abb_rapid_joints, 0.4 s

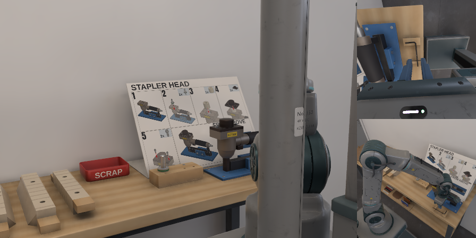R joints 30 13 -14 119 4 49 -139, 359 -276 103, -1 1 -100, -100 -3 0, 20. Torso joints 416. Camera -392 457 355, 87 -47 -18, -48 -88 -3
MoveAbsJ [29.9,13.2,-14.5,118.5,4.5,49.3,-138.8], vmax, fine, tool0;
g_MoveTo 20.0;
Set_torso [416.2];

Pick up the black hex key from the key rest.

MoveAbsJ [31.1,18.5,-13.4,121.8,6.5,40.8,-140.8], vmax, fine, tool0;
